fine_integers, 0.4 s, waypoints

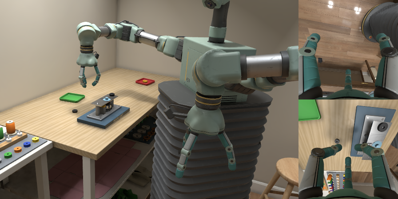R 497 -318 152, -1 1 -100, -41 91 1, 38, tips 0 -27 147, 23 13 146, -24 13 147. L 281 428 175, 0 0 -100, 0 -100 0, 142, tips 0 82 147, 71 -41 147, -71 -41 147. Base. Camera 599 954 555, -29 -89 -35, -96 29 6
49659,-31829,15209,6639,-30617,-134,3781,0,-2671,14666,2322,1335,14642,-2371,1337,14707,28065,42794,17537,31401,2,-36,14210,0,8200,14657,7109,-4105,14653,-7110,-4104,14653,0,0,0

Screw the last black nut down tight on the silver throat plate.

55839,-32716,6980,12223,-28906,-68,3812,0,-2716,14625,2330,1346,14637,-2422,1373,14674,28032,42794,17547,31398,1,-44,14210,0,8200,14657,7109,-4105,14653,-7110,-4104,14653,4,-3,-3
